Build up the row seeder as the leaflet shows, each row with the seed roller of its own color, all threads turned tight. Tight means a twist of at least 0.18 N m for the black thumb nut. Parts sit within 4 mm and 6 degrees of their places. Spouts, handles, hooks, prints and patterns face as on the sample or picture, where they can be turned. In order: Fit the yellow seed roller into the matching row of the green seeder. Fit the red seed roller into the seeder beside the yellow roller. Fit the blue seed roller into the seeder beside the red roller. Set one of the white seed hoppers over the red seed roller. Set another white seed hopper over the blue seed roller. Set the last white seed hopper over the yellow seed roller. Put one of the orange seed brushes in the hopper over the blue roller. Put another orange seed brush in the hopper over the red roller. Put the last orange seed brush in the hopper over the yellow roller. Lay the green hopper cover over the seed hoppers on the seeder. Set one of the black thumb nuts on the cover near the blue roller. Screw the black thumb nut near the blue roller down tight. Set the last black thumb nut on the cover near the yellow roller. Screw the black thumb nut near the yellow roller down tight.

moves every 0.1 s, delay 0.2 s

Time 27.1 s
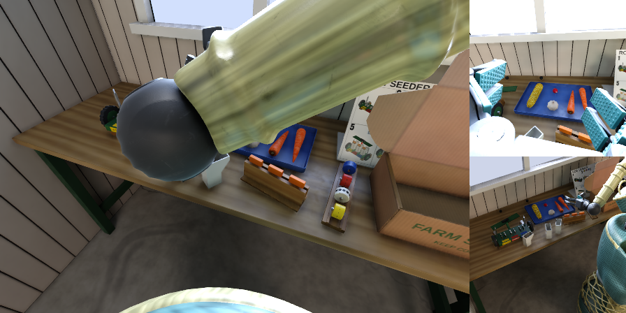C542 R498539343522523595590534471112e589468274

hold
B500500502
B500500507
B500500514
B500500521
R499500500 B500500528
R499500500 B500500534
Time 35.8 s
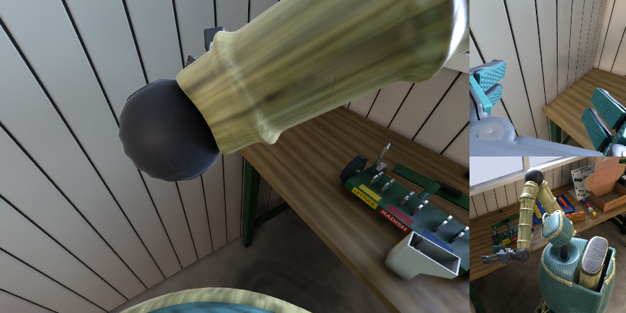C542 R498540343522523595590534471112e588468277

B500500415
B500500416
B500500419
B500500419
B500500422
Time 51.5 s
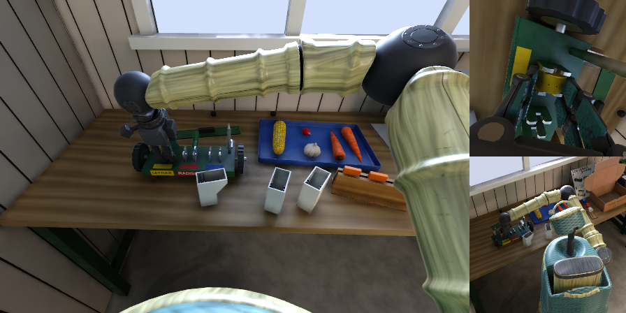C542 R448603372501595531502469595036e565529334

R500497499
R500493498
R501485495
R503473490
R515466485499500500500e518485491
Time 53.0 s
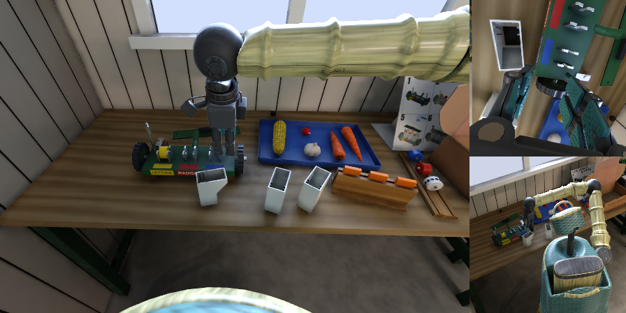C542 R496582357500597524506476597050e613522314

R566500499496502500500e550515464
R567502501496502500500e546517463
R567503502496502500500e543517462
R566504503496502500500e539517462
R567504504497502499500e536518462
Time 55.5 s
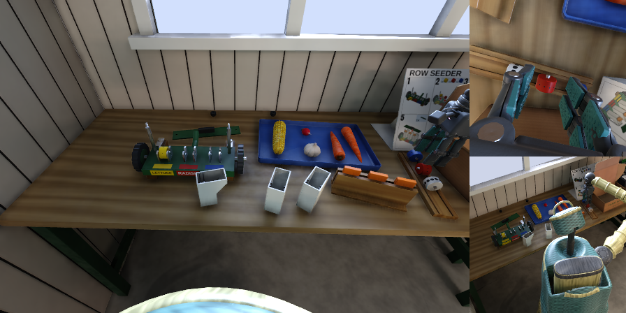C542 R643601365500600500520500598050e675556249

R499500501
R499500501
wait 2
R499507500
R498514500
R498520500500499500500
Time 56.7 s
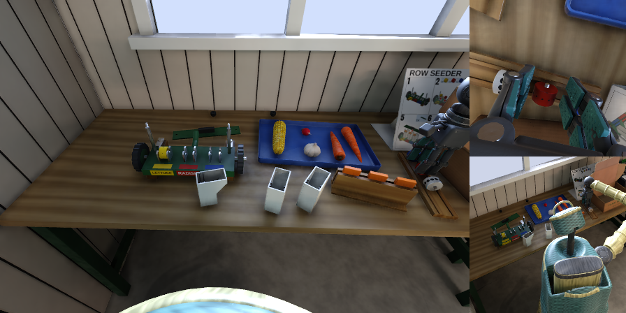C542 R643611365500600500520500598050e676560249

R499503500
hold
hold
R500499500500500500479
hold
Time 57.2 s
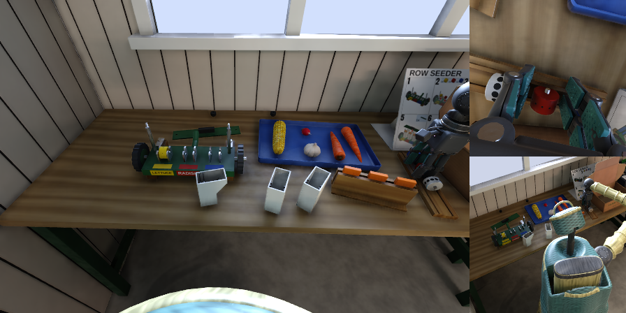C542 R643615365500600500520500598050e676561249

R499500500
hold
hold
R500500500500500500492
R499500501
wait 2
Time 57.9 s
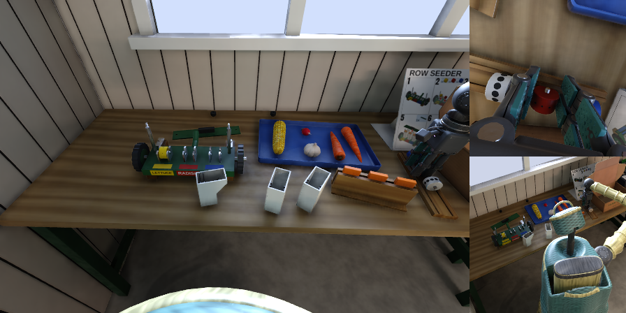C542 R643615365500600500520500598035e676561249

R500500499
R500499499
R500496500
R499490500
R499482500
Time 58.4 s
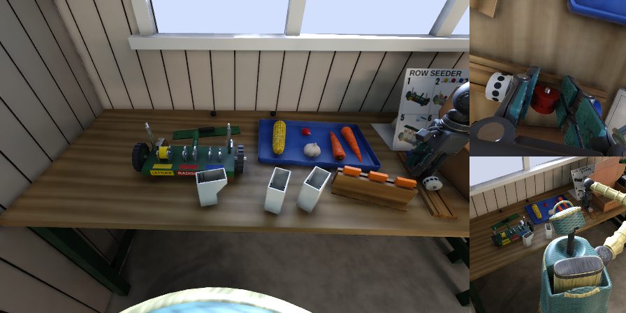C542 R643615365500600500520500598035e676561249

R492475499e499495501
R478472497501500500500
R462471496502499500500
R449470495503498500500
R441473494503498500500
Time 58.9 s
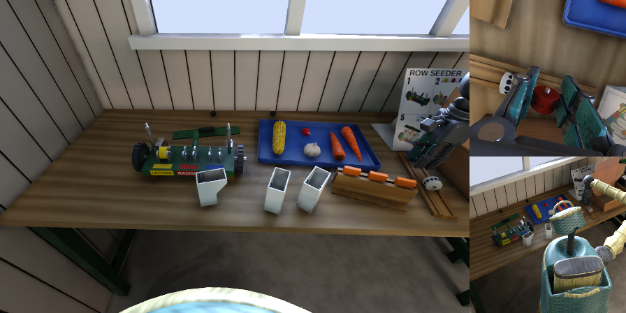C542 R640606365500600501520499598035e675558250

R438477493503498500500e492487516
R438480493502498500500e491488519
R436482493502498501500e489486522
R434484493503498501500e487485524
R434486492503498500500e485485526
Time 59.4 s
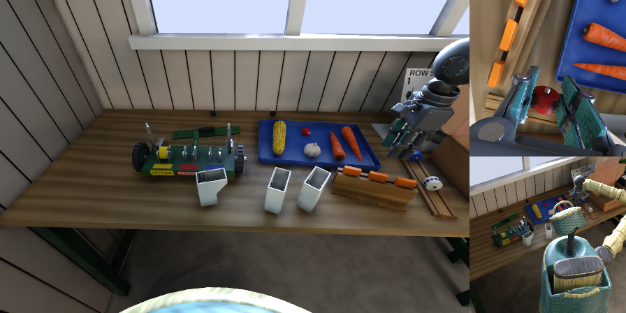C542 R612592362501600506517494598035e672550257

R434488492503498500500e482484529
R435490492503498501500e480484530
R434493491502498501500e477483533
R433494492502498500500e473482536
R433495493503498500500e470482537
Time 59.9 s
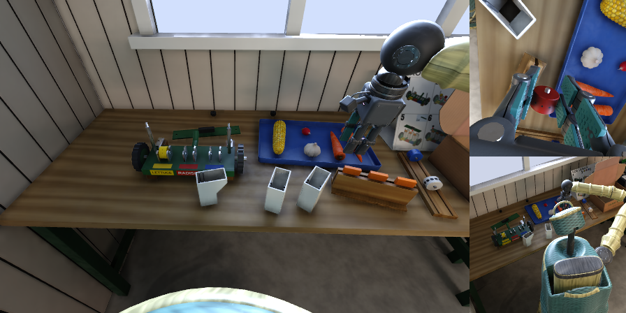C542 R573583357501599513513487598035e663541271

R434497493503498500500e467483537
R435499494503498500500e464484538
R434500497503499501500e459484539
R433500500503498501500e455484539
R434501503503498500500e451485538
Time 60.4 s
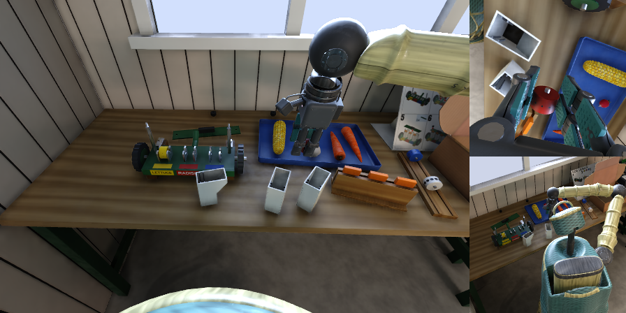C542 R541581354501598518510482598035e645531291

R433502506504498500500e447488538
R435503509504498500500e445490535
R435504513504498500500e443492533
R436504517504498500500e443494530
R437506521503498500500e441497528
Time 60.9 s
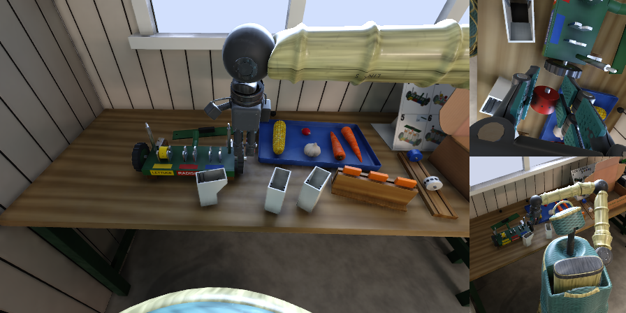C542 R502582355501597524506476597035e618523312

R440508524503498500500e442501525
R447509524504498500500e449504520
R458510522
R470512518502499501500
R483513513502499501500
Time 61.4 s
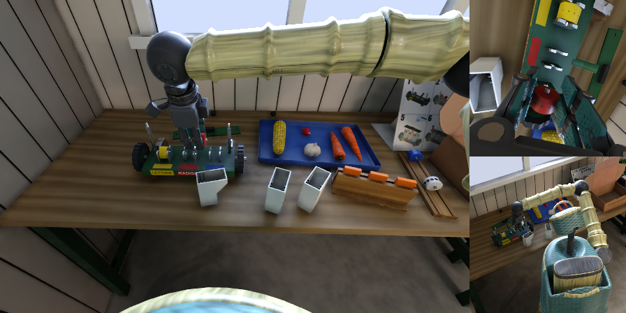C542 R469586366502596529503471596035e586522326

R492512507
R498508503
R500505501
hold
hold
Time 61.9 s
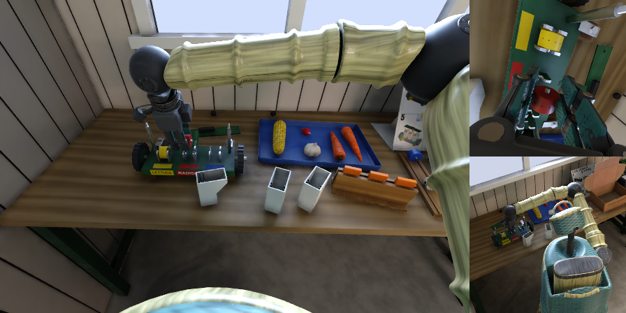C542 R460591371501595531502469595035e577525330

R501499501
hold
R501502500
R501505499
R500507499
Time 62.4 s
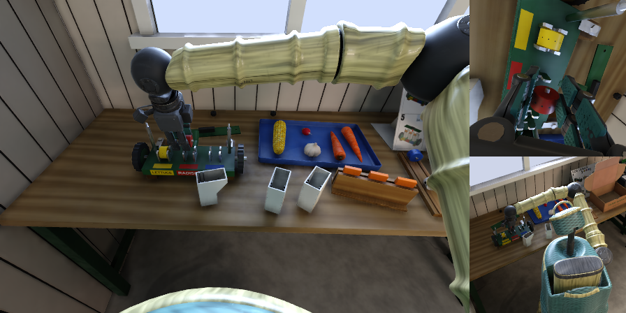C542 R460592372500595531502469595035e577525330

R500508500
R500508500
R500507500
R500504499
hold
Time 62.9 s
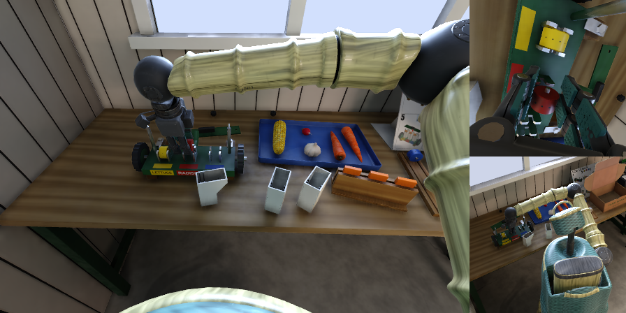C542 R460596372500595531502469595035e577526331

R500500500
hold
hold
R500504500
R500509500
R500513500
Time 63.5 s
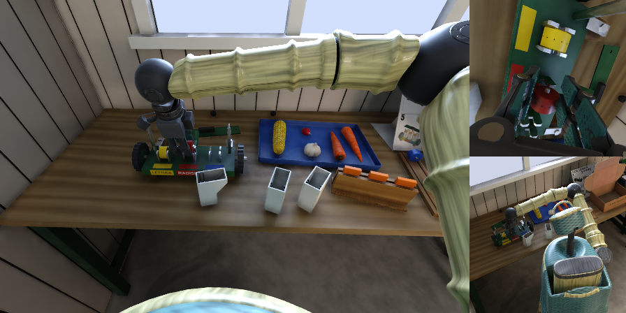C542 R460597372500595531502469595035e577527331

R500513499
R500510500
R500506500
R500503500
hold
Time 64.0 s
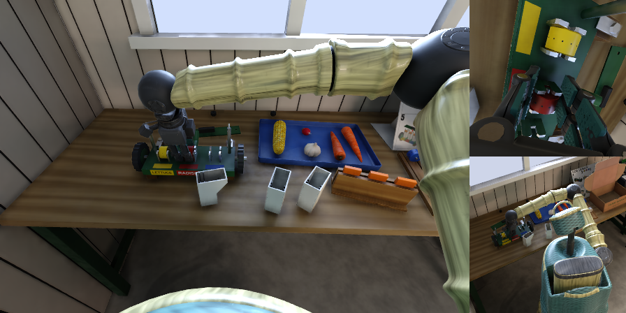C542 R460602372501595531502469595035e577529332

hold
R499501500500500500514
hold
hold
hold
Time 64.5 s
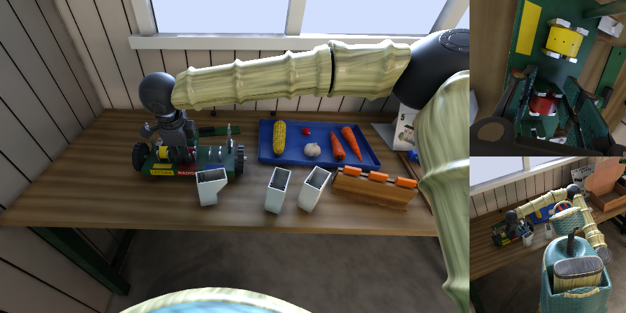C542 R460603372500595532502468595049e577529332

R500498499
R500494498
R501485495
R502474491
R511466485499497498497
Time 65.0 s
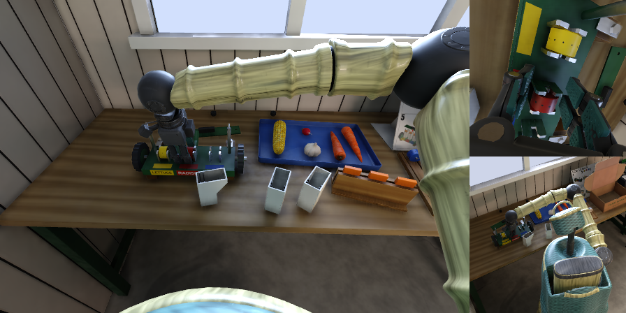C542 R460602371500595532502468595049e577529332

R527465479497492495500e525485487
R542470477496488493500
R553478479495487492500
R557485482494487491500
R561491486493486491500
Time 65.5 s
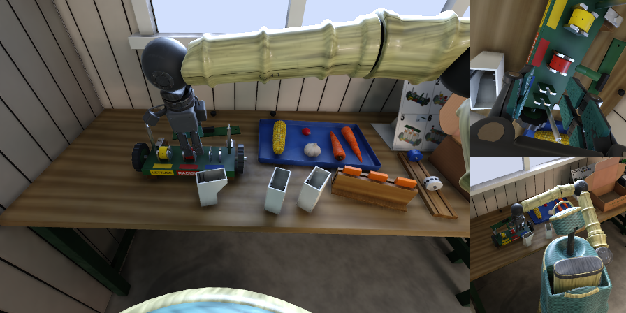C542 R473585362503596528487472595049e587521326

R562494490494487492500e549506479
R564497492494487492500e550510478
R564499495494487492500
R563500499494488493500
R563501502494489494500
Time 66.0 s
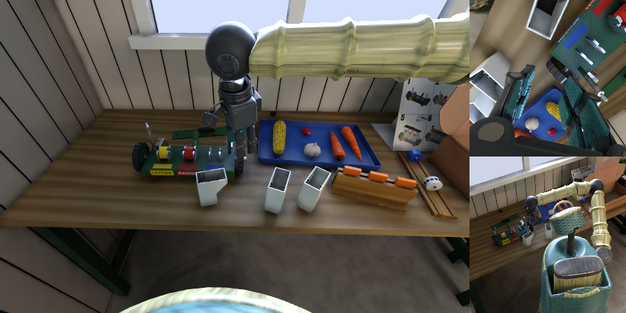C542 R503582356510597521463484591046e614522314

R563503505494489494500e540515474
R564504507494488493500e538516474
R562504508494489494500e534514474
R562503510494489494500
R562504512494489494500e525497469
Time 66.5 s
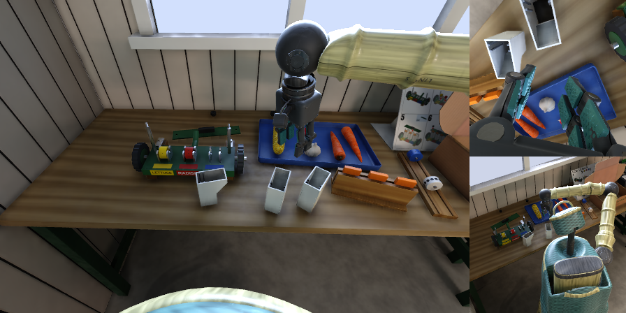C542 R541583357518598513441500581046e637529299

R562505513494489495500e521494469
R561504513494489495500
R561505514494489495500
R561506514494489495500e514497477
R561505513494489495500e512493477
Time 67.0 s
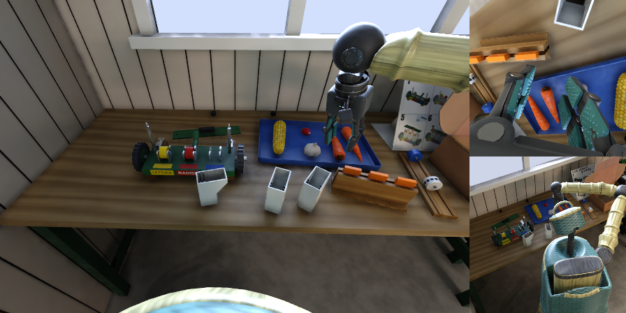C542 R574585364524597506426514566046e651531284

R561505513494489495500
R562508514493488495500
R562510514492488495500
R560510512492488495500
R560513512492487495500
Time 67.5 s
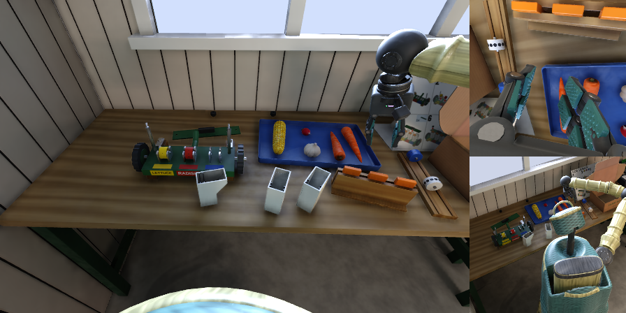C542 R607589370531595499415528546046e658532273

R557517511492487496500e507513495
R550520510493489496500e506514498
R537518507495492497500
R521514503497496498500
R508509501499498498500
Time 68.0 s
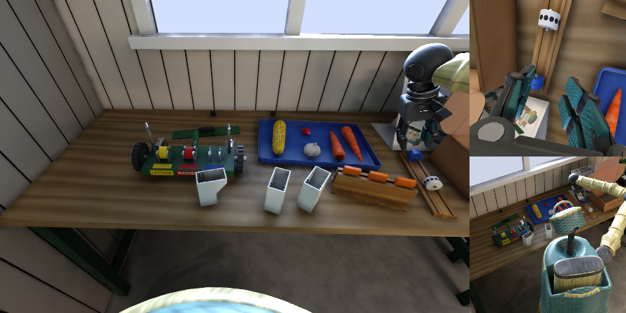C542 R637597376537592492410538522046e662538269

R502504501
hold
R499500500
hold
R500503501
R504510501
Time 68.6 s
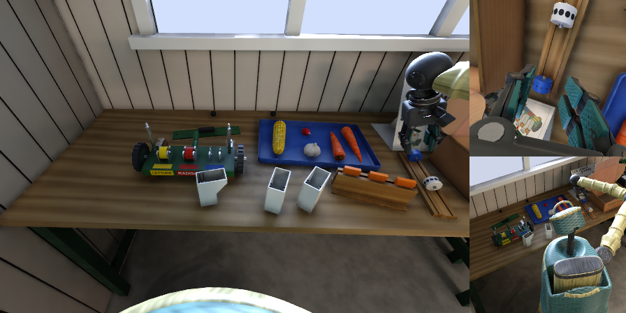C542 R641600376539592492410540519046e663540269

R509518500
R513522500
R513521500
R510518500
R507513500
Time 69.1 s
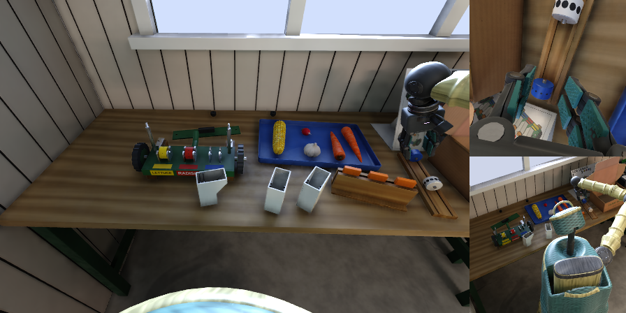C542 R644607377539592492410540519046e664542269

R504508500
R502504500
R501501499
hold
hold
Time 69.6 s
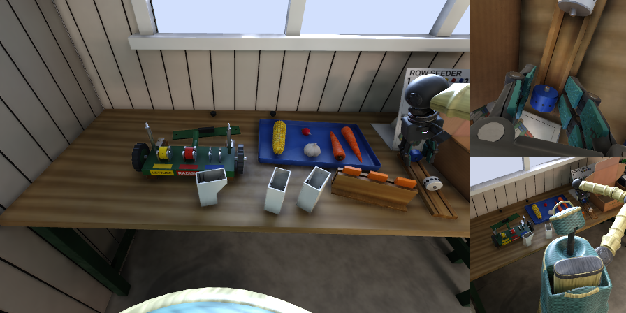C542 R648614377539592492410540519046e665545268

R499499500500500500482
R500500500
R500500500
hold
hold
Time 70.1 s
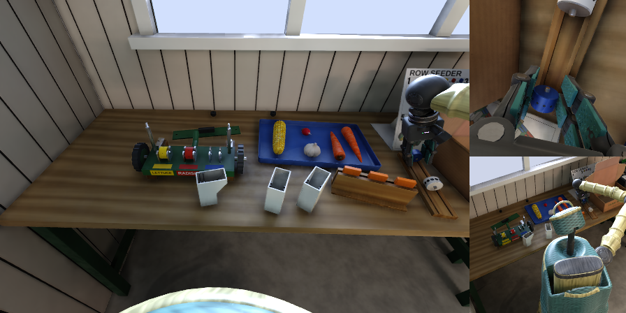C542 R648614376539592492410540519036e665545268

R499500500500500500491
hold
hold
R499500501
R499499501
R498497500
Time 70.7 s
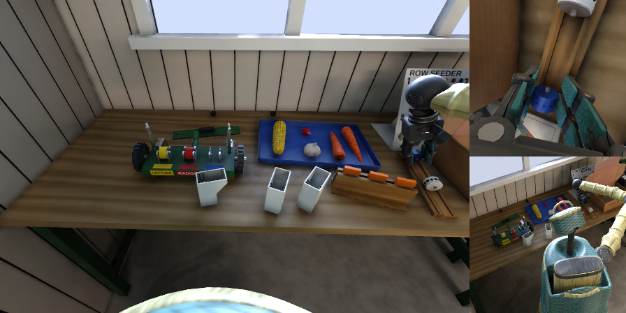C542 R648614377539592492410540519035e665545268

R496492499e500500500
R492484499e499497500
R485478499500501500500
R477471498501502501500
R465469497502505501500
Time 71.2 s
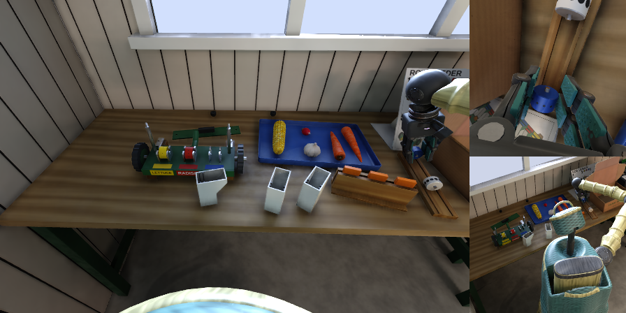C542 R646611376539592492410540519035e665544268

R452471495504509502500
R442475495505512503500
R438480494505514504500e483474513
R437485494505515504500e481474515
R436488495505515504500
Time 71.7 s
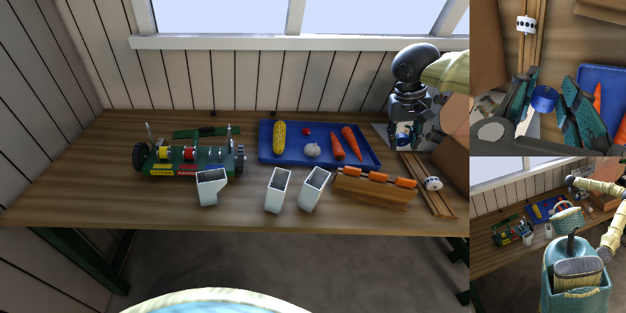C542 R625596375536593493412536532035e661536272

R435491495505514504500
R435492495505513504500
R435491494504513504500
R435491495504513504500e477490523
R435492495503512504500
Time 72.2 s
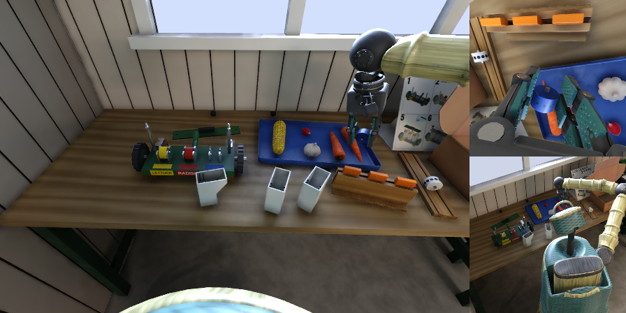C542 R588589371528596495423526559035e650525281

R435491494503512504500
R435489494503512504500
R435488495503512504500
R436488496503512504500
R436487496503512504500
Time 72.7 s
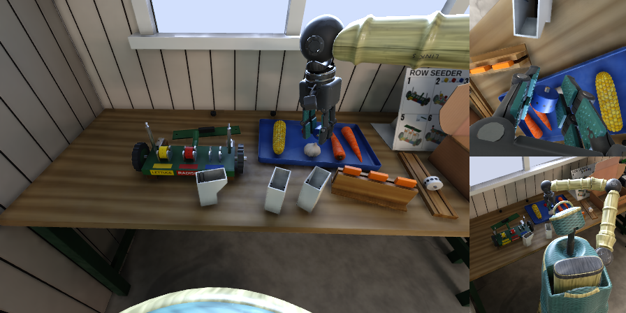C542 R553583369521598496437517576035e635517294

R437485496503512504500e464486520
R437485497503513504500e462487519
R437485499503514504500e459486518
R436485500503515504500
R436486502503516505500
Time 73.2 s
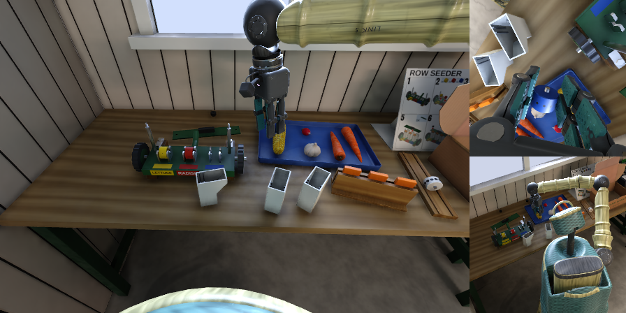C542 R519575367514599497456509590035e615509304

R437490505503519506500
R441502509503521507500
R451521512503521507500
R466533512502517506500
R483538509501510504500
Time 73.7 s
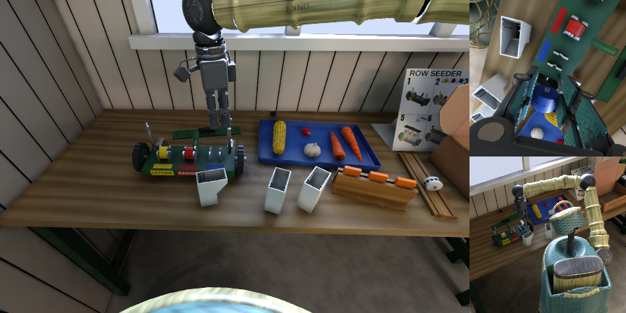C542 R486572369505600499488502599035e591502313

R494534504501505502500
R500527502
R500517501
R500511500
R500505500
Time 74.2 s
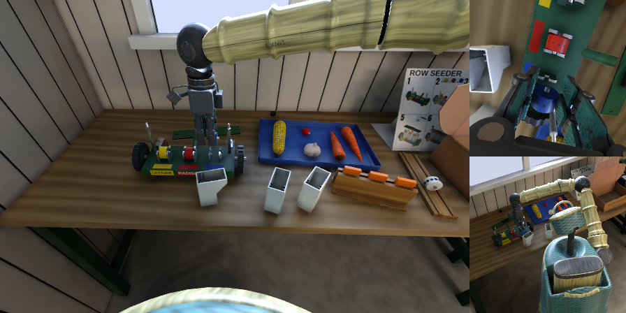C542 R479588372500600500502500600035e585508319

R501501500
hold
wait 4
R500500499
hold
hold
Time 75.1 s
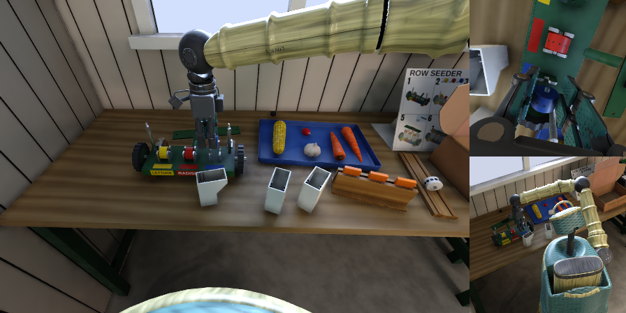C542 R479591372500600500502500600035e585509320

hold
R501502499
R501505499
R501506499
R500507500500500499500
R500506500
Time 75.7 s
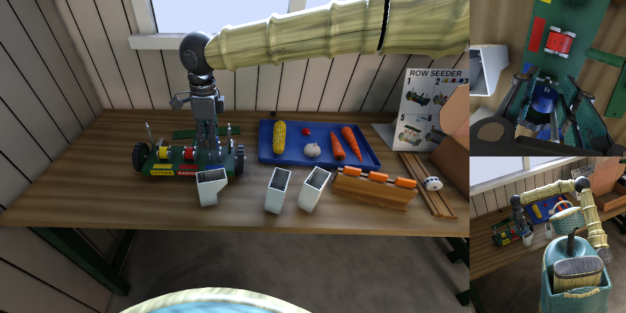C542 R480592372500600500502500600035e586510320

R500506500
R500505500
R500504500
R500502500
hold
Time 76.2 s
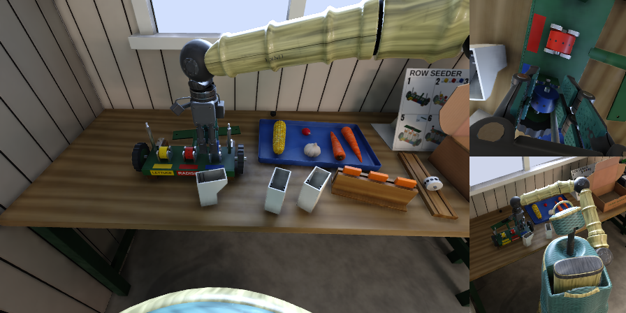C542 R480596372501600500502500600035e585511321

hold
R500505500
R500510500
R500513500
R500512500
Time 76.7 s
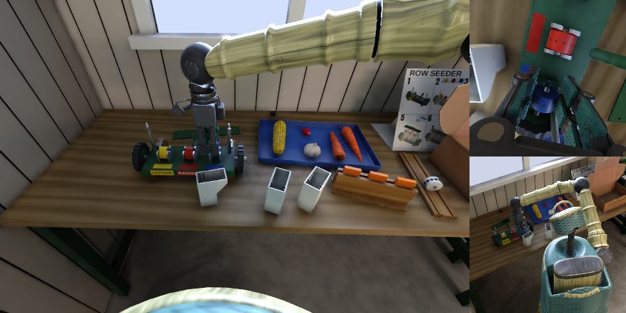C542 R480598372501600500502500600035e585511321

R500509499
R500506499
hold
hold
R500501500500500500513
